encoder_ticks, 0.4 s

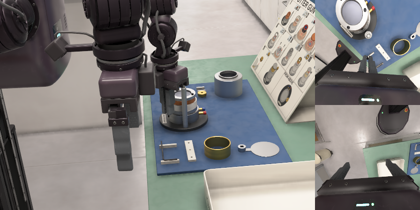R joints 14 136 -16 115 -72 41 109, 336 -467 314, 0 0 -100, 0 100 0, 110. L joints 103 20 -111 115 -70 4 54, 372 37 107, 0 0 -100, 76 -65 0, 5. Torso joints 788. Base. Camera 426 -1080 672, -6 89 -44, 100 4 -7
2212,3590,1871,3356,1233,2511,3292,110,3222,2274,786,3357,1253,2095,2657,5,788,0,0,2048

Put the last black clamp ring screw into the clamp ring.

2212,3592,1872,3354,1232,2514,3291,110,3289,2391,759,3443,1253,2125,3177,0,786,0,0,2048
